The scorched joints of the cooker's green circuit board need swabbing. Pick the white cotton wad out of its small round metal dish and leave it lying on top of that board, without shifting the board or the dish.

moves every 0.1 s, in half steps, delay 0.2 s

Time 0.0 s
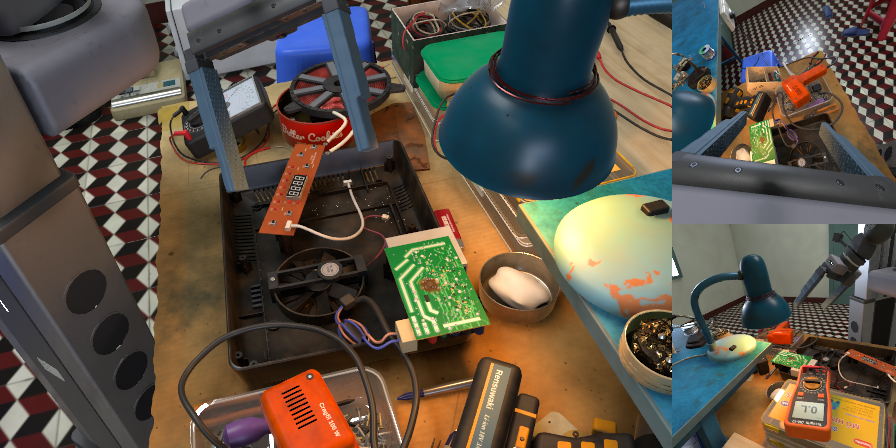C543 R485583356519574435409538517128e429467412

hold
R502502501504508497500
R506506506511518492500
R510508510520532488500
R512510511526544485496
R515514515530552482500
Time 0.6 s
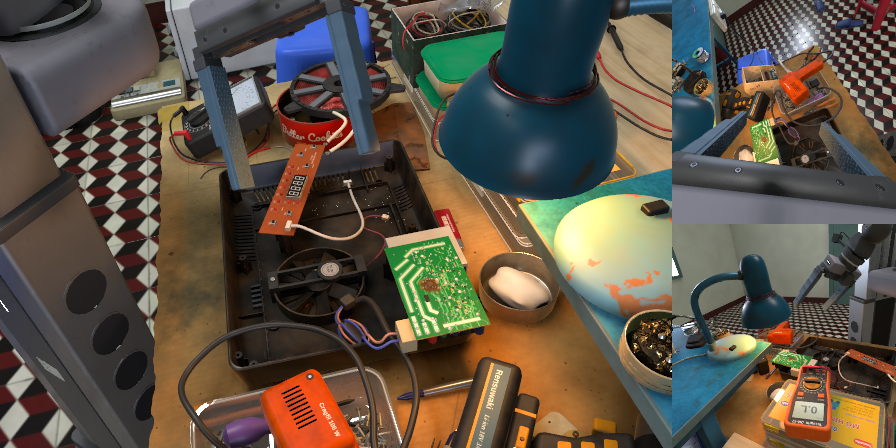C543 R486584357516577438413540527128e430467412

R517516516531554480493
R517514516534554480500
R517514516534554480494
R518514517534554480500
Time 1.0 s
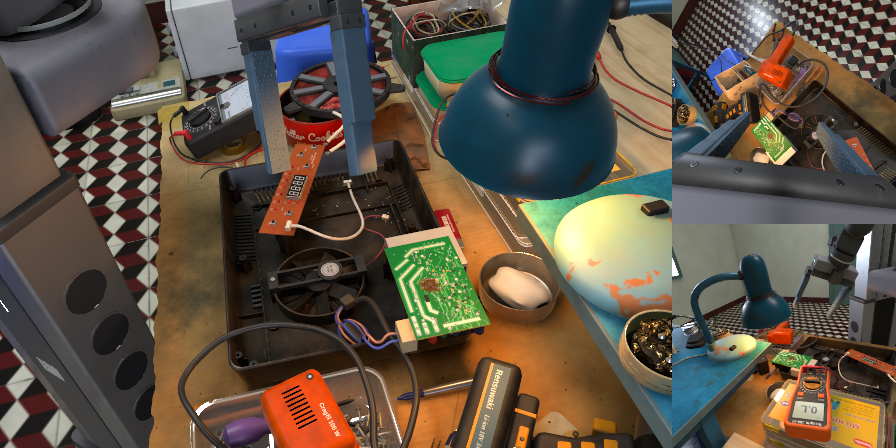C543 R490587360506588453437540567117e433468409

R518514517535554480493
R518514517535554480500
R519514515535554480494
R519514515535554480500
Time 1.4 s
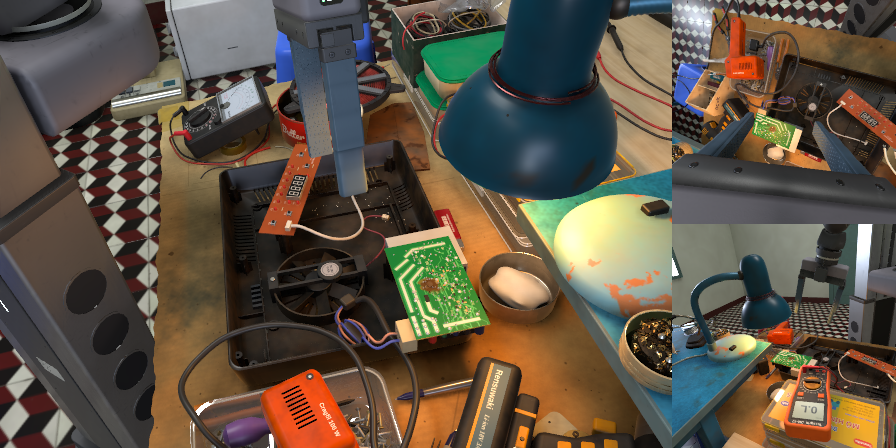C543 R493590363504596472471528591104e436470405

R519514515535554480493
R521512516535556480500
R522512514535554482493
R523514512535554482500
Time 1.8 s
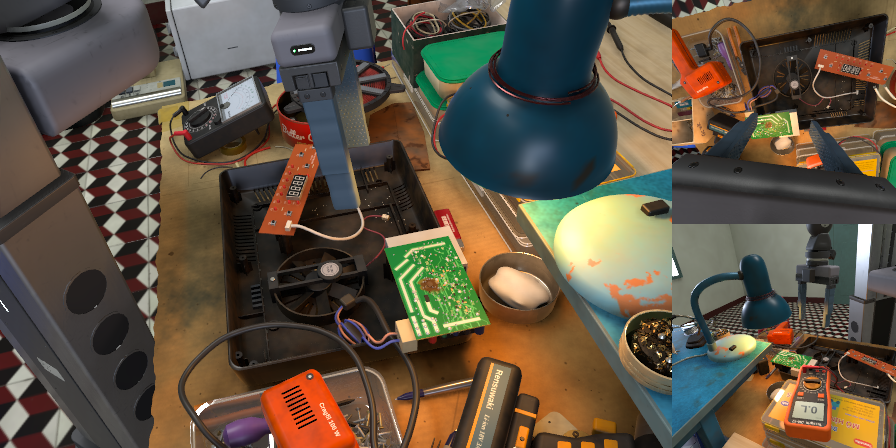C543 R498593366513599498519500598091e438472399

R523514512535554482493
R523514512536554483500
R524514511536556483494
R525512509535556485500
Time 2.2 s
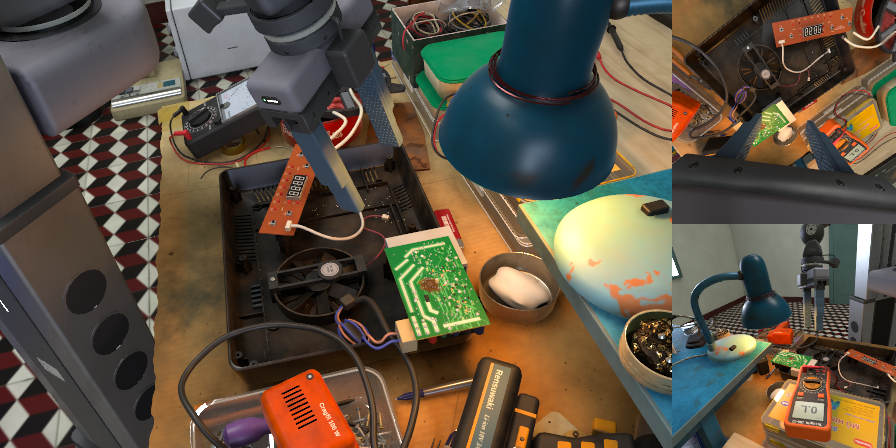C543 R502596369529595515555471579077e439474394

R526512507534556487493
R530512507534556487500
R530514507536556488493
R531514505535558489500
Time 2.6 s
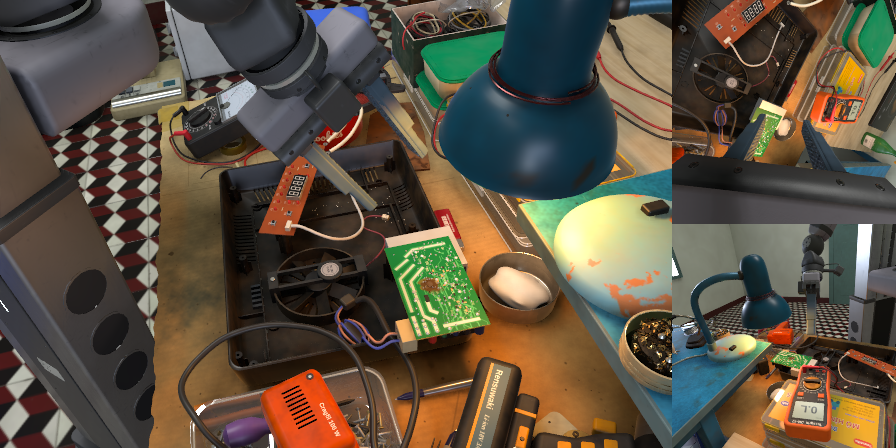C543 R508599370547585523576448539064e440477388

R532514504534558491493
R536516501535556494500
R537518499535556494495
R539520496534558496500
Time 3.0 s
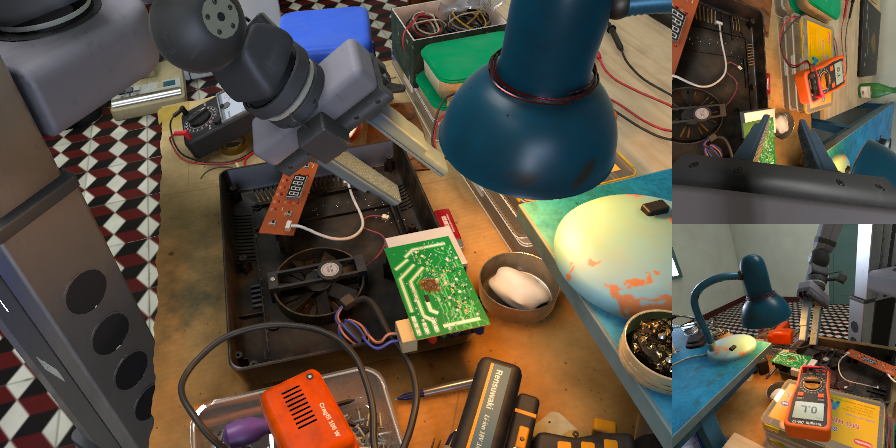C543 R514603372562576521578439489050e443480384

R539524491533560497500
R542528489532560499500
R543530487530560500500
R543532484529560502500
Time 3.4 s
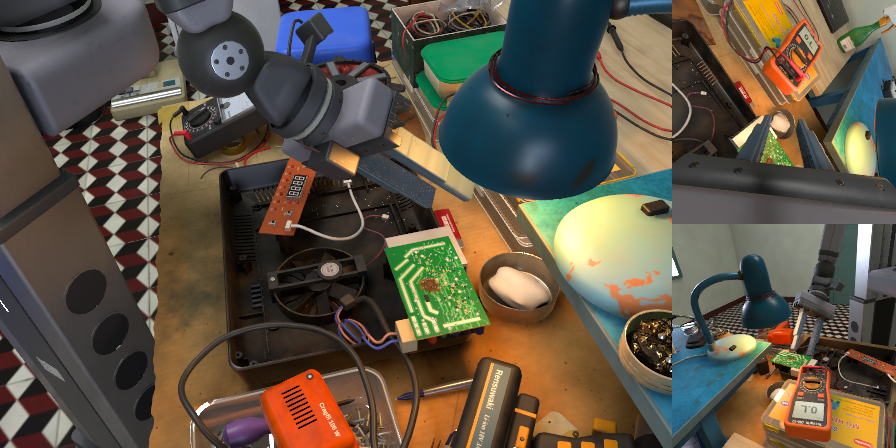C543 R523608371570570510562447442045e449485382

R540534481530560503500
R535532480528556504500
R527528483521550507500
R520522488517538507500
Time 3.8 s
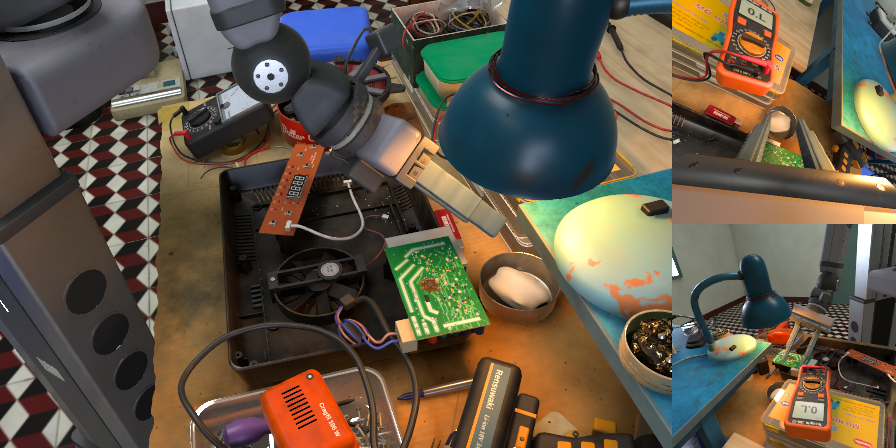C543 R532616368570571494529465411045e458491385

R514516491513528505500
R508510493507516504500
hold
hold
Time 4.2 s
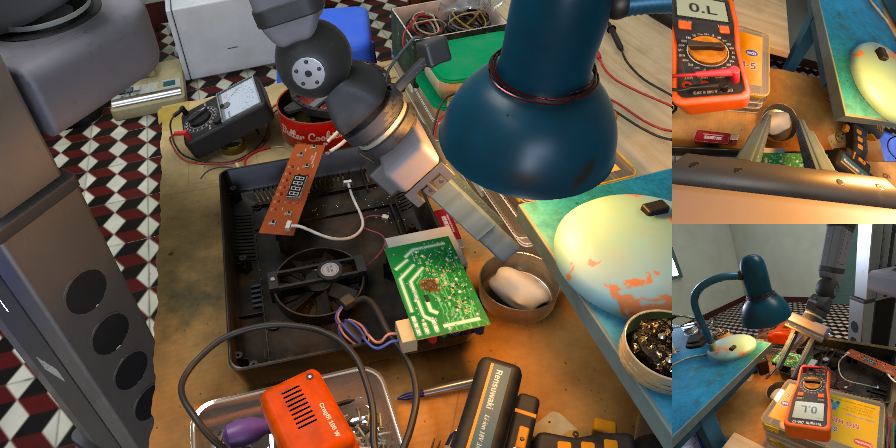C543 R536620365564575485505477403045e463495389

R501502498
R512520495496496500500
R524540490492492502500
R528552490499498506500
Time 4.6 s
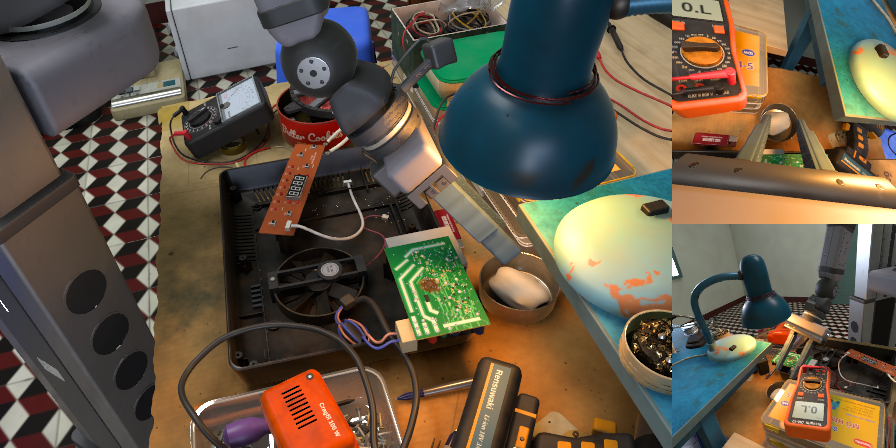C543 R536620365563576485505477403045e464495389

R526554494507506508500
R518546496511512508500
R510536499513516505500
R503526499512514502500
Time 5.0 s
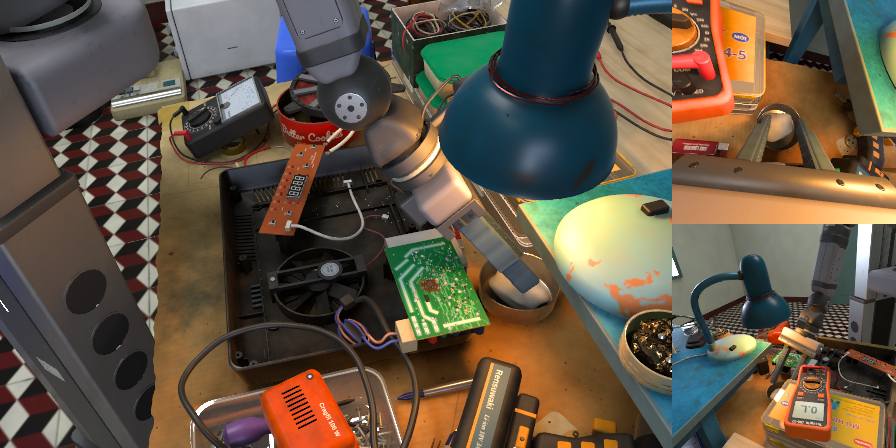C543 R541631363561578485506477403045e470504388

R500522500511512501460
R500516500504506500490
R500512500502502501490
R496514500501500503495
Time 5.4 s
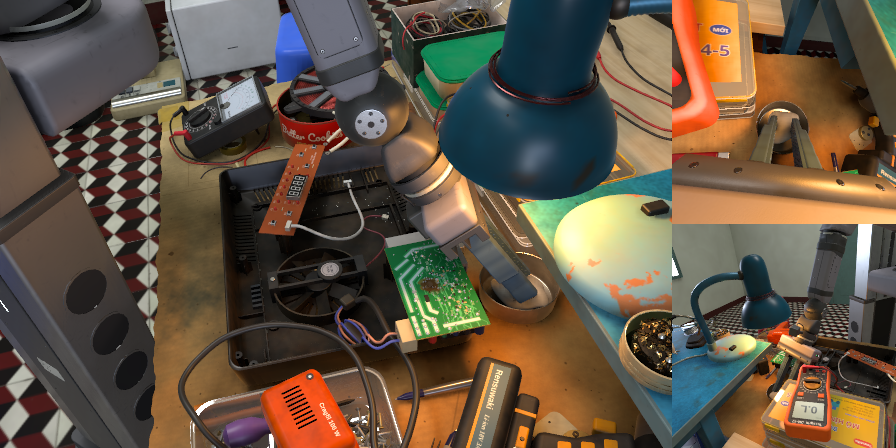C543 R543637363557581486496486401010e472509387

hold
hold
hold
hold
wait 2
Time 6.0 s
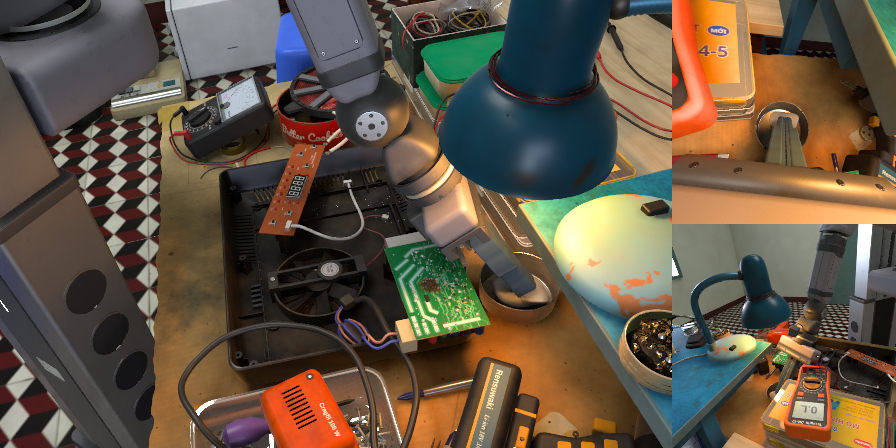C543 R543637363558581486496486401000e472510387

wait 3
R496506503499498502500
R495498504497496501500
R495492504496496500500
R495488504496494498500
R496482507496492495500
R496474507496492495500
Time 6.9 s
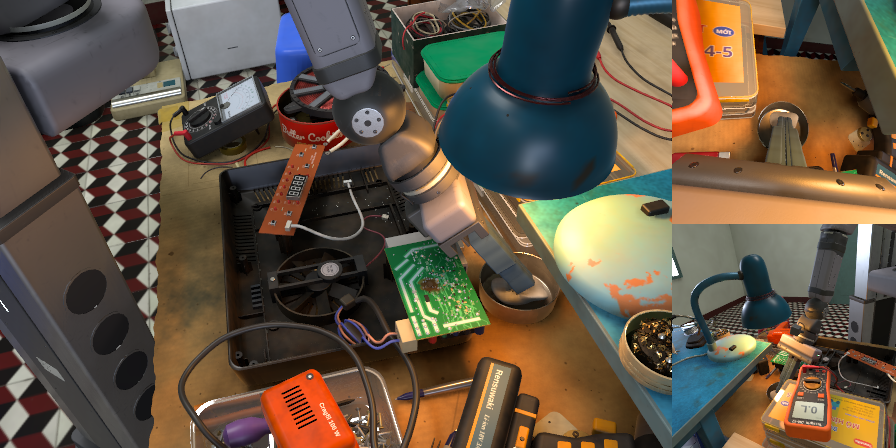C543 R543636363558580486498484401000e472509387

R493466508495494493500
R489458508496496491500
R478448507500500491500
R470438502503504490500
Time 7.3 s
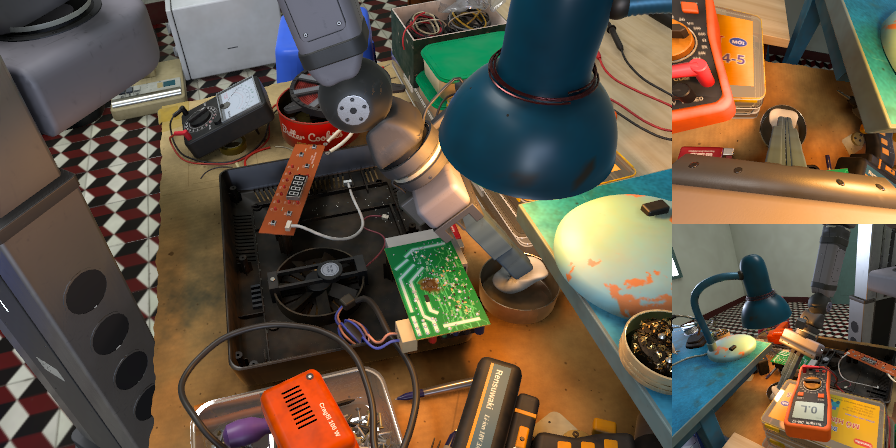C543 R542632365561578487502482402000e470504388

R461436493507510492500
R454442484511514497500
R445454475514518503500
R437470469517520507500
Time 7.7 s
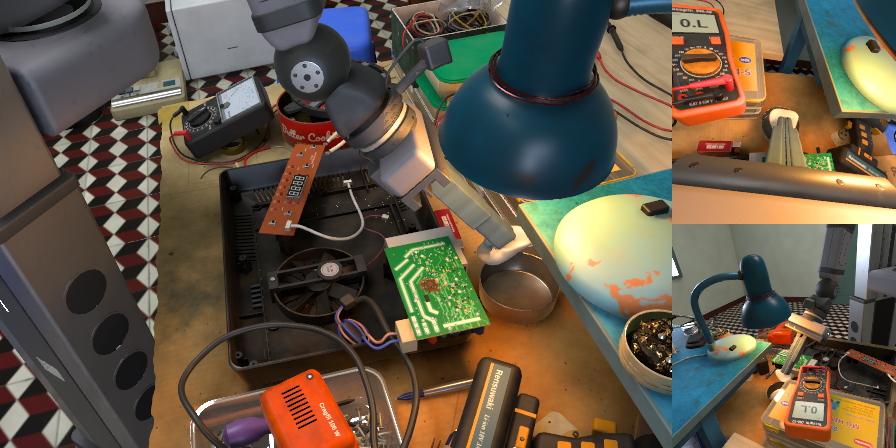C543 R535618365567573486497483401000e462494389

R437486469518520509500
R441498470517520511500
R454504475512516511500
R467506482507512508500
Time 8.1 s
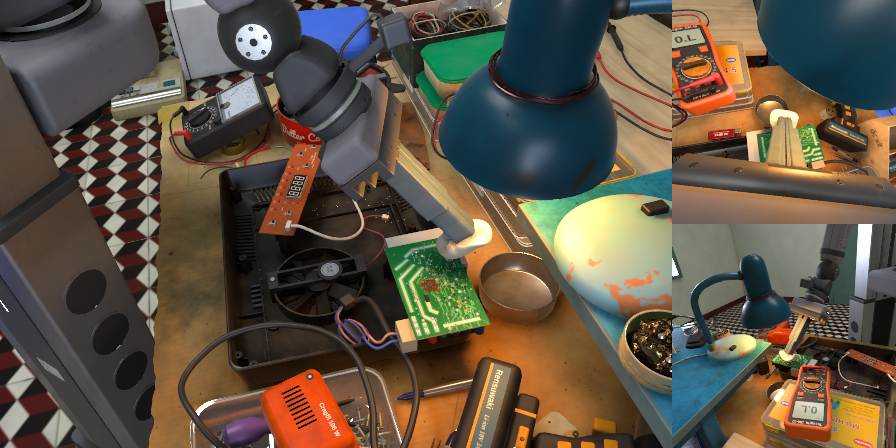C543 R522610359562577486484495401000e452485387

R482504491504506505500
hold
hold
hold
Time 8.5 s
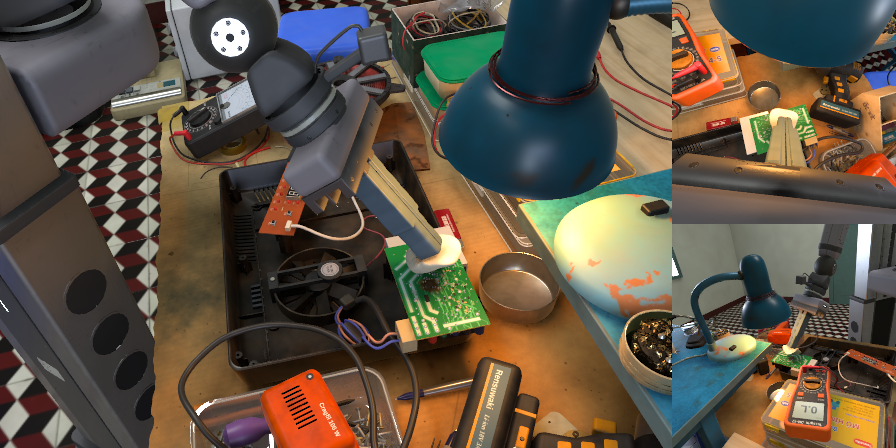C543 R515611355556582486475500403000e449483386

hold
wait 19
R500516496500504500500
R501530494
R501532494
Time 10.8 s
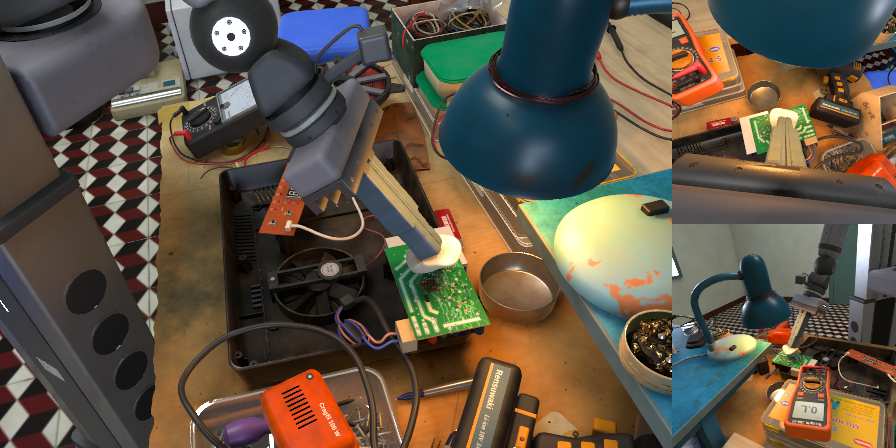C543 R515611355556582486476500403000e449483386

R500524496500502500500
R499514497
hold
hold
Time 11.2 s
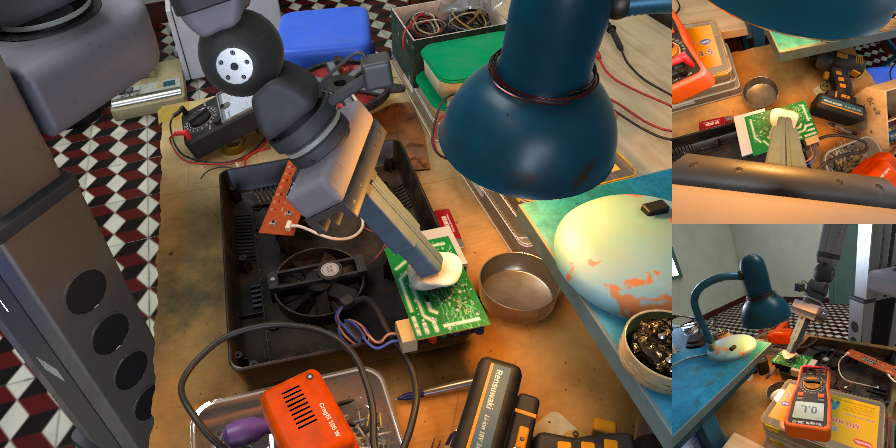C543 R515617353555582485474500404000e452487383

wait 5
R499502502502500501520
hold
hold
hold
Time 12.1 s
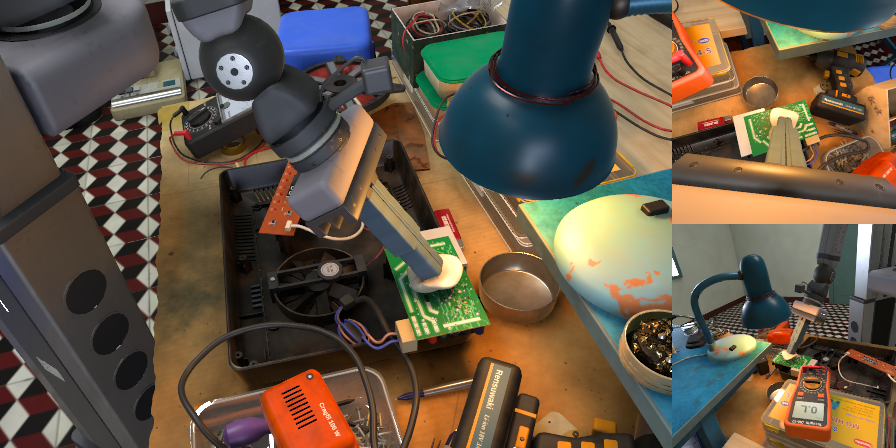C543 R515617353556582485474500404005e452487383

R500502500500500500528
hold
R500500500
R496488503
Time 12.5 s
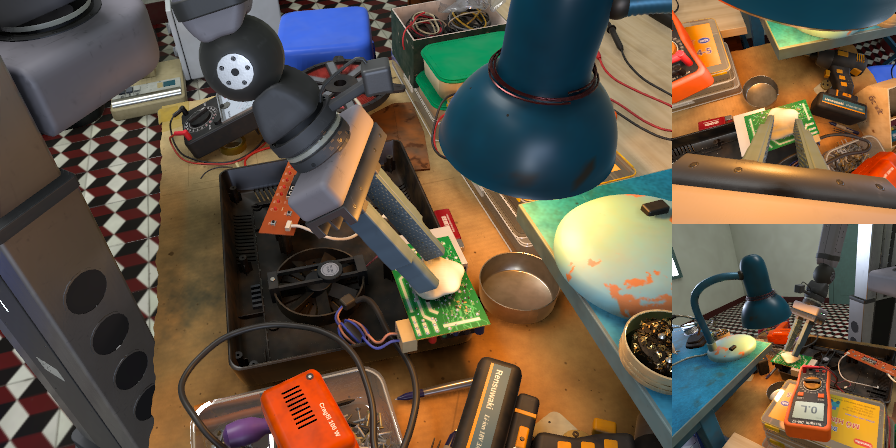C543 R515617354555582485473500404035e452488383

R489474503
R481456506
R473442508
R467438510
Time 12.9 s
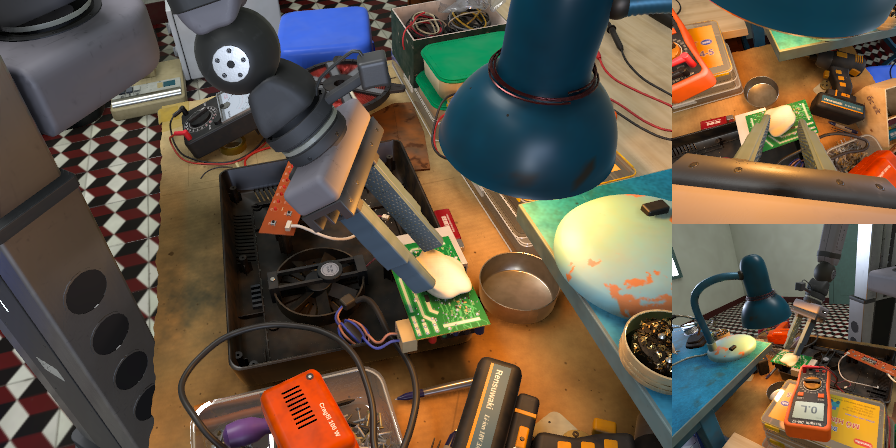C543 R514615354555582485473500404048e451485384

R465442511
R470452509
R478464507
R488478505
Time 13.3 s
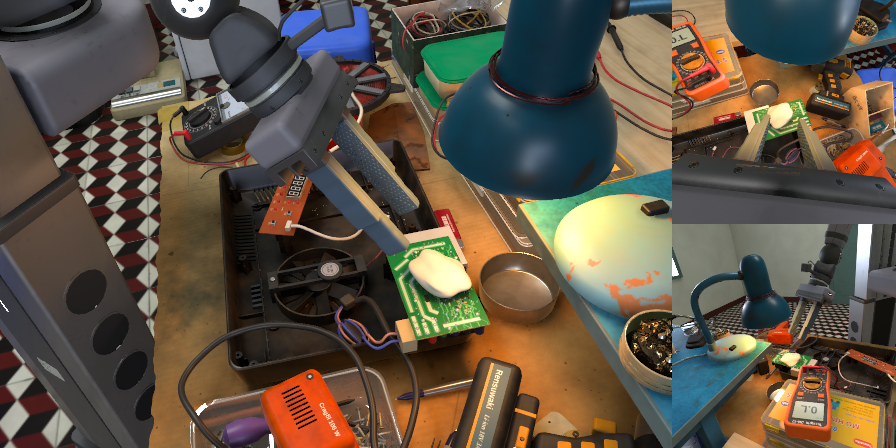C543 R507602356556582485473500404048e440475391

R495492502
hold
hold
hold
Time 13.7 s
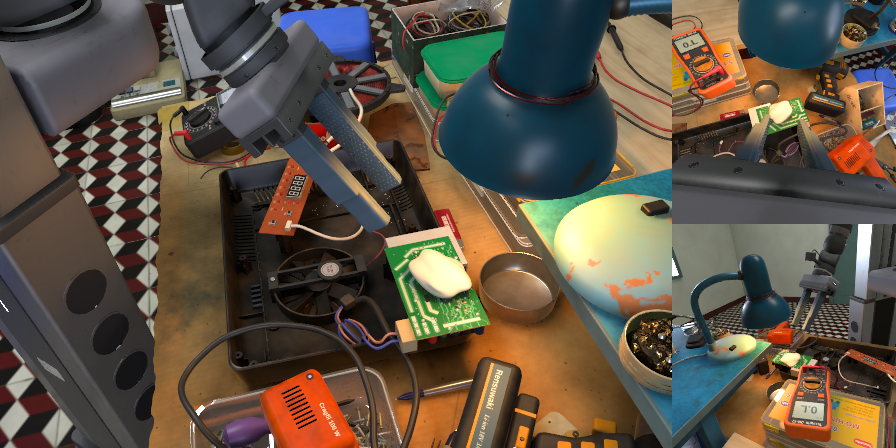C543 R504596357555582485473500404048e434472394

hold
hold
hold
hold
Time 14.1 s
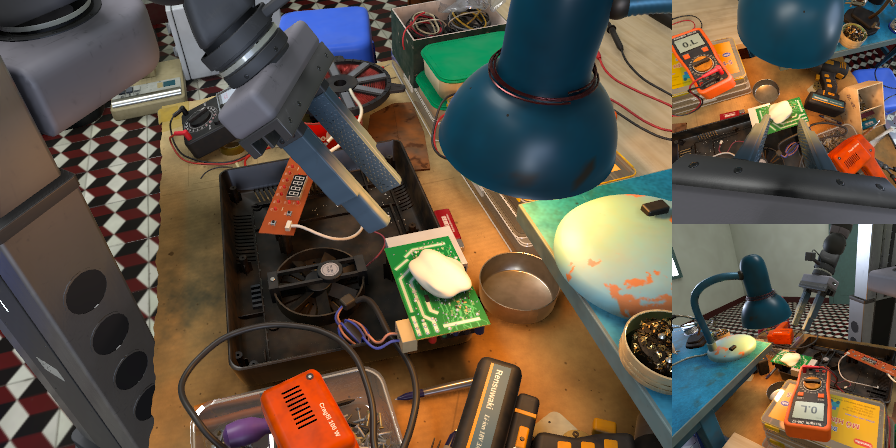C543 R504596357555582485473500404048e435472394

hold
hold
hold
hold
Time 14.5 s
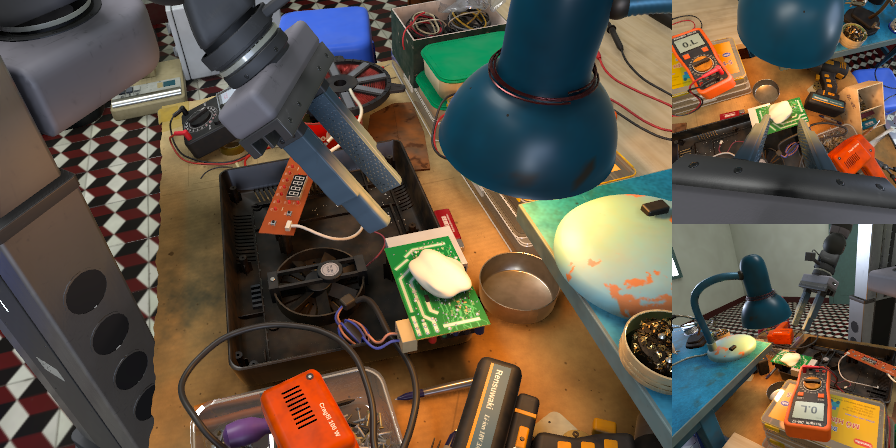C543 R504596357555582485473500404048e435472394

done
